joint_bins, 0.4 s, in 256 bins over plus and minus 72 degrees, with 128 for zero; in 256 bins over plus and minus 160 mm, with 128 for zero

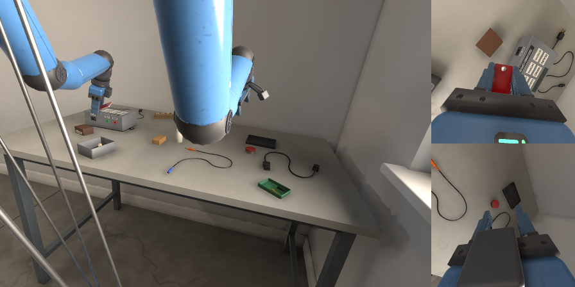R joints -11 18 95 0 -69 -75, 680 -98 221, 69 14 -71, 73 -13 67, 54. L joints 25 23 77 -17 -85 -85, 549 509 112, 10 37 -92, 84 47 27, 38. Torso joints 759. Base. Camera -119 -370 401, 85 38 -38, 44 -89 10

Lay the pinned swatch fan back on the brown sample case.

128 128 128 128 128 128 147 133 125 117 100 150 86 76 128 128 128 128
